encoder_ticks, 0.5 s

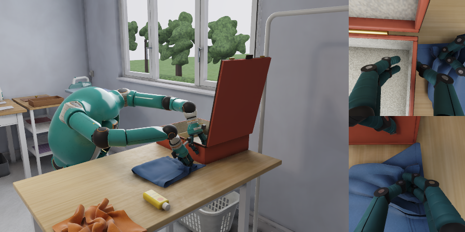R joints 98 50 -59 70 -87 65 -118, 679 -88 20, 20 46 -87, 91 -42 0, 0, tips 0 3 142, 12 -1 144, -12 -4 142. L joints 111 34 -62 61 -108 78 -67, 706 20 68, 33 -15 -93, -46 -89 -2, 28, tips 0 23 145, 12 -21 146, -12 -21 147. Torso joints 355. Base. Camera 1174 -1348 624, -40 88 -25, 91 41 -1
3163,2613,1374,2843,1053,2791,705,0,0,3,142,12,-1,144,-12,-4,142,3307,2434,1340,2743,815,2934,1283,28,0,23,145,12,-21,146,-12,-21,147,355,0,0,2048

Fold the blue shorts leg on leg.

3149,2638,1379,2868,1057,2791,704,0,0,22,128,12,-18,134,-12,-14,136,3307,2433,1340,2742,815,2934,1283,28,0,24,145,12,-22,146,-12,-22,147,355,0,0,2048
